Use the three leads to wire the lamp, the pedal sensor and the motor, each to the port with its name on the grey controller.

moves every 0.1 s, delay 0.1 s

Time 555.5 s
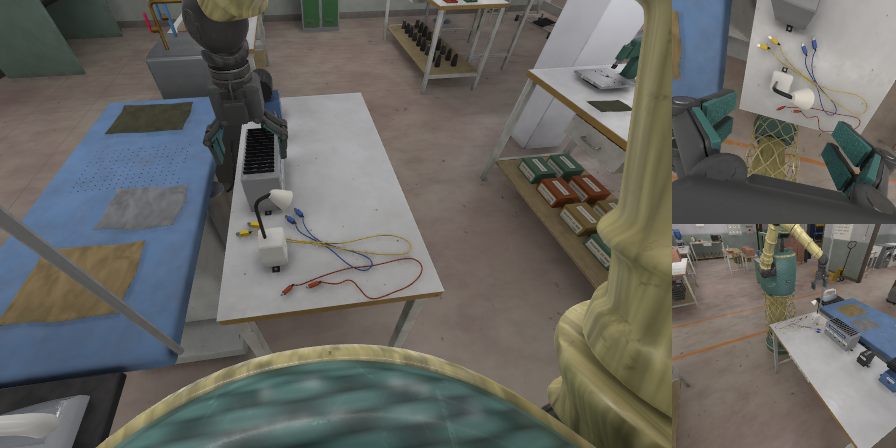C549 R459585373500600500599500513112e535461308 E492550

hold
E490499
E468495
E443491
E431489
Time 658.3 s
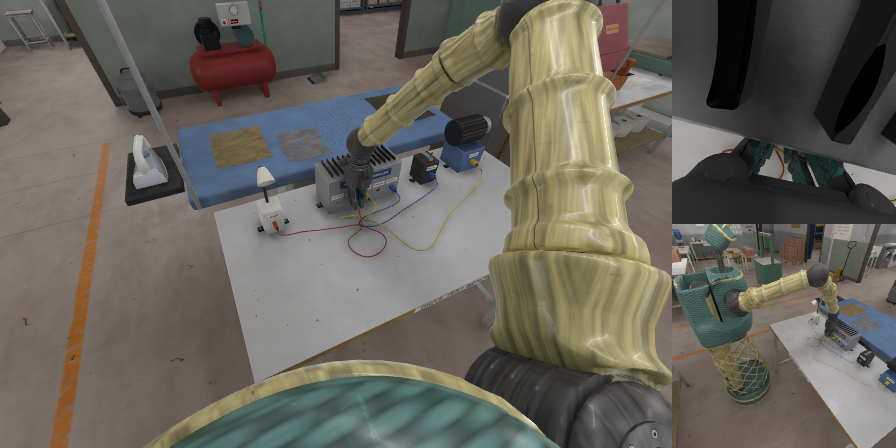C546 R519667436499600502591500541011e575520376 E474547

R498501503502500501500
R499501499
R500500499
R499500499
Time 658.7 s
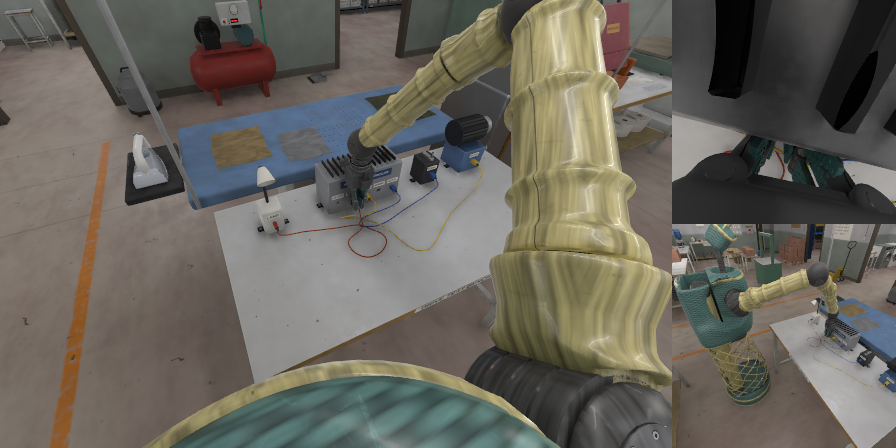C546 R520667435498600504591500541011e575519374 E474547

hold
hold
R499500500500500500519
hold
hold
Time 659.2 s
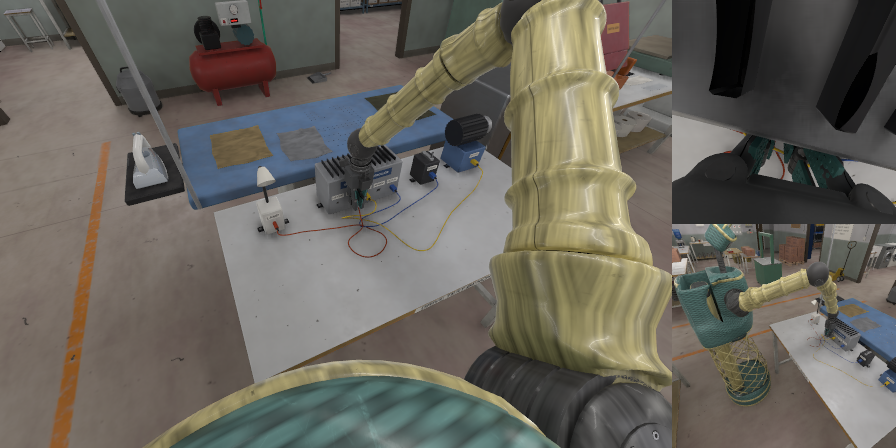C546 R520667435498600504591500541016e575519374 E474547

R500498499
R501490497
R503482494e510489492
R506476486e514483488
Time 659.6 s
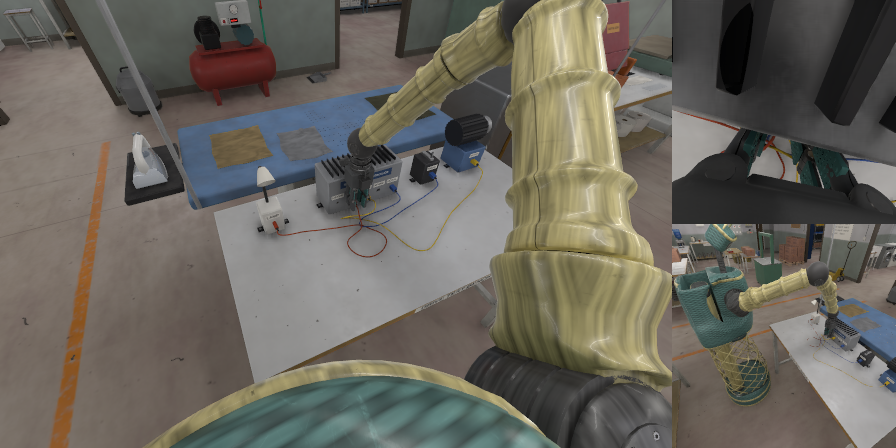C546 R520665435498600504591500541030e575518373 E474547

R510475478500500500540e515477484
R512472472500500500540e516473480
R514470468499500499540e520471476
R514469469499500499524
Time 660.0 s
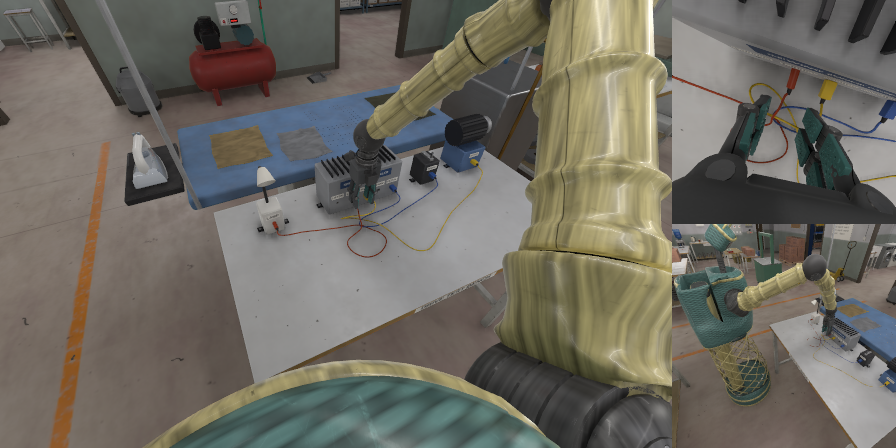C546 R524653425497600504591501541070e584504364 E474547

R514471471
R511477477
R507484484
R503493492
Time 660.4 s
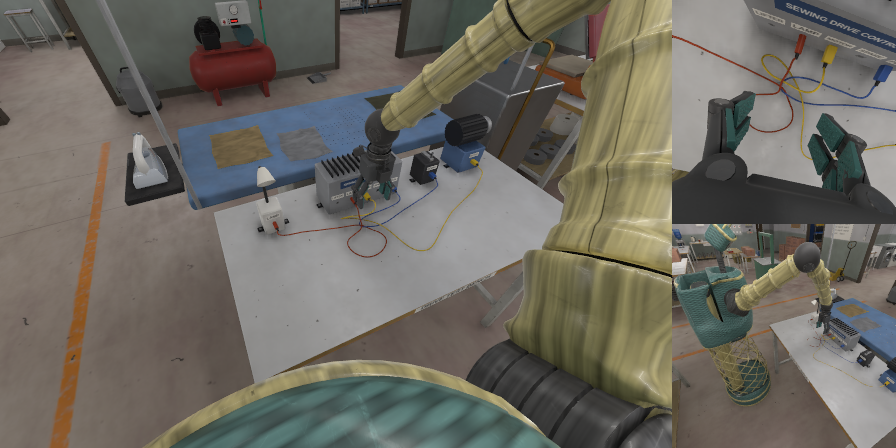C546 R529642414498600504591500541080e590496356 E474547

R500498498
hold
hold
hold
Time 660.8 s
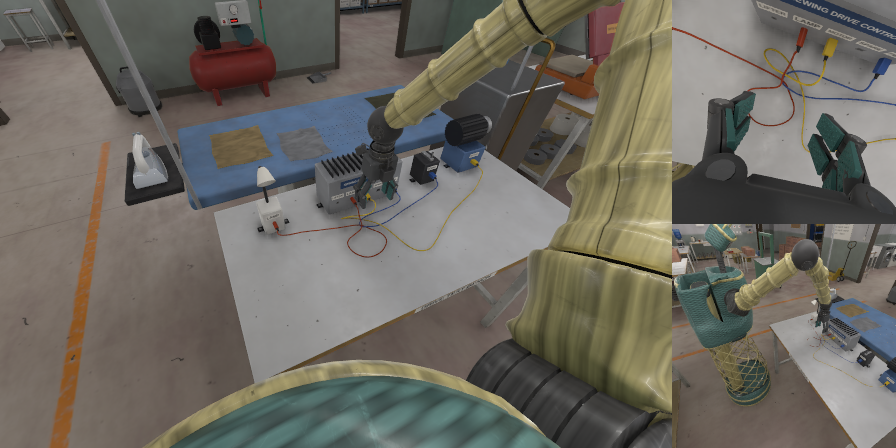C546 R530641412498600503591500541080e591495354 E474547

hold
hold
hold
hold
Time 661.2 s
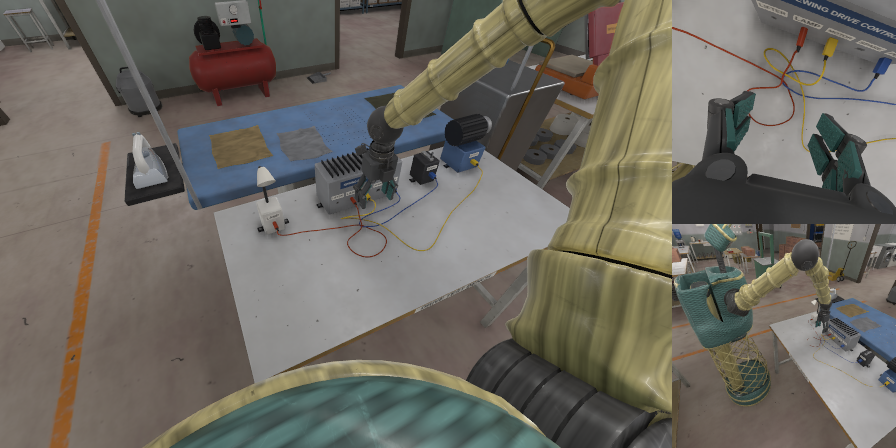C546 R530640412498600503591500541080e591495354 E474547

hold
hold
hold
hold
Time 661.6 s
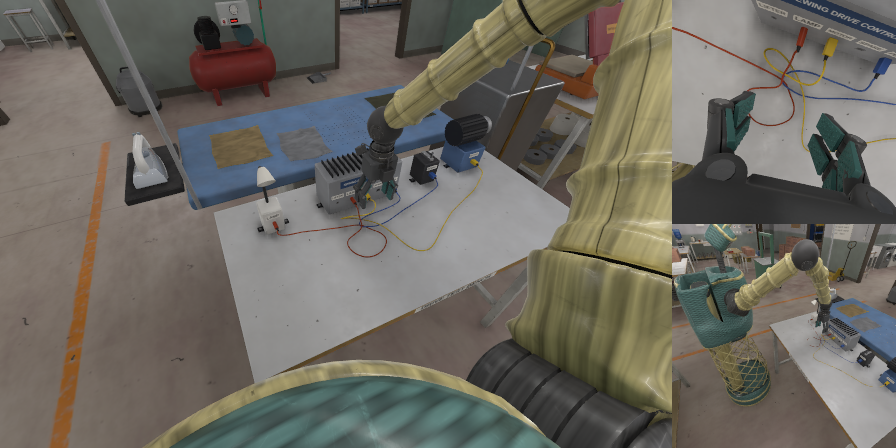C546 R530641412498600503591500541080e591495354 E474547

done
